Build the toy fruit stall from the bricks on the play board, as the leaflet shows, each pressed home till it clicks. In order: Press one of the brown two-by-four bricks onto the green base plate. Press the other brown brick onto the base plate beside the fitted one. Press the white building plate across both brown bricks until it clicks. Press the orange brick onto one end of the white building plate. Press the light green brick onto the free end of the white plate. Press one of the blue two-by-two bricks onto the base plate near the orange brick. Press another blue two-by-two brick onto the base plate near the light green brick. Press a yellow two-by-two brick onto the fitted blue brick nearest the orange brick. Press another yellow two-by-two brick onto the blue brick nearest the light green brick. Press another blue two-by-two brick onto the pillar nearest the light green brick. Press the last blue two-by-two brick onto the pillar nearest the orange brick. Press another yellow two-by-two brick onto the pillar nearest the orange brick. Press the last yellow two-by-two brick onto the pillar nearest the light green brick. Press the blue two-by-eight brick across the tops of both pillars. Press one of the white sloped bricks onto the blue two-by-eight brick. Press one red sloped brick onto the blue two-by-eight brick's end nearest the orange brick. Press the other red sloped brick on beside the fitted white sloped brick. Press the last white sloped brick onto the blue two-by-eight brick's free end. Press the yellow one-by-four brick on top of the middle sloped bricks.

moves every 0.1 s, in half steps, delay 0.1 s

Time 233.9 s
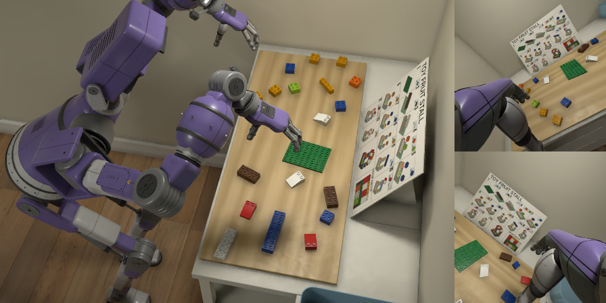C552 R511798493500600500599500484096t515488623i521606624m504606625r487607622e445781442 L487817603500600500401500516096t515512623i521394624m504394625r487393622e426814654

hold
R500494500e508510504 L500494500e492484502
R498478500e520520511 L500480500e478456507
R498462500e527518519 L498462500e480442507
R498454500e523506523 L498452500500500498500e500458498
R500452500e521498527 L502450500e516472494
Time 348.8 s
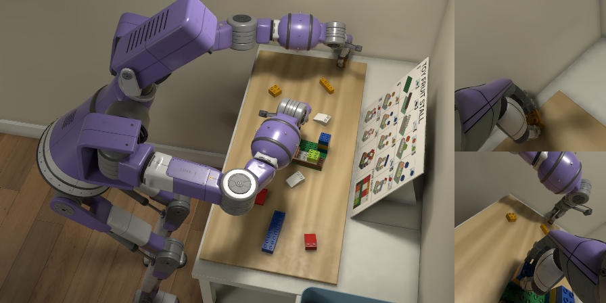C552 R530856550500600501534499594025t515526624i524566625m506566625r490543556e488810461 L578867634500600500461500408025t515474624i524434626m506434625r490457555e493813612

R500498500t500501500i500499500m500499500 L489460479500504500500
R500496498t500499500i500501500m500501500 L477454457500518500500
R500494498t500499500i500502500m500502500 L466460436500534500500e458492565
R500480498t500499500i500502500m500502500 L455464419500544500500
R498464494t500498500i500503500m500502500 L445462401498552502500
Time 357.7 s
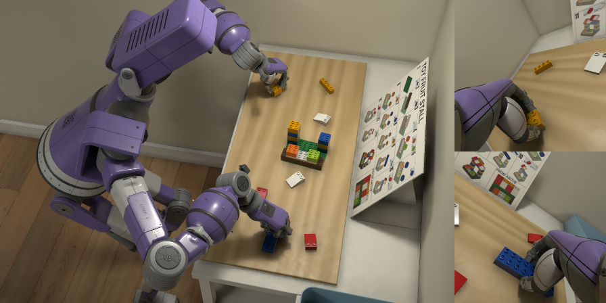C552 R511867467500600500594499467025t516526624i525567625m506567625r490543556e446810412 L520863601500600500420500440025t515474624i524434626m506434625r490460559e456809648

L545452421500538500500
L550456412498540500500
L552460406498540500500r500499499
L552466406498540500500
L554472402498540500500
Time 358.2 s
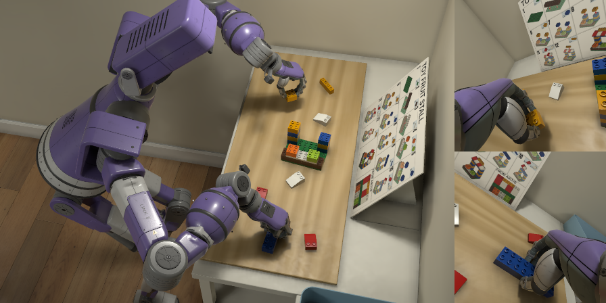C552 R511867467500600500594499467025t516526624i525567625m506567625r490543556e446810412 L531850579500600500405499470025t515474624i524434626m506434625r490458557e472810639

L556480402500538498500r500499499
Ri496480493 L556490402500538498500e556498438
L554496402498540498500
L548500415498540500500
L539504429498538500500
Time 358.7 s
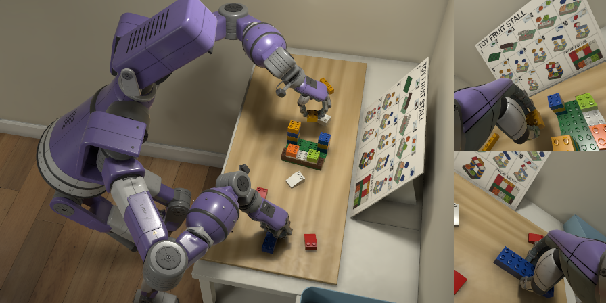C552 R511867467500600500594499467025t516526624i523567625m506567625r490543556e446810412 L546846552499600499400499507025t515474624i524434626m506434625r490457556e488811621

L529512450498532498500
L518518471498524498500
L509514487498514498500
hold
L500502502
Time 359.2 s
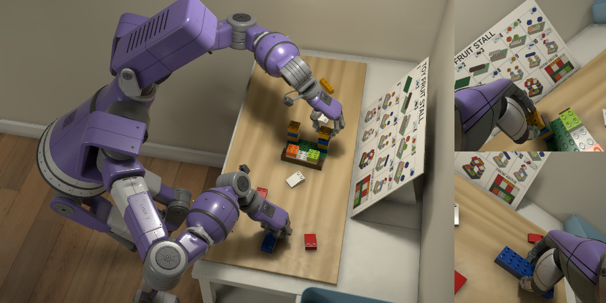C552 R511867467500600500594499467025t517526624i523567625m506566625r490543556e446810412 L553848540499600499406500533025t515474624i524434626m506434625r490457556e492813613

Rt502534486m500483493 L500500500500500500500
L500500500
hold
L500504502502502498500
L500508502
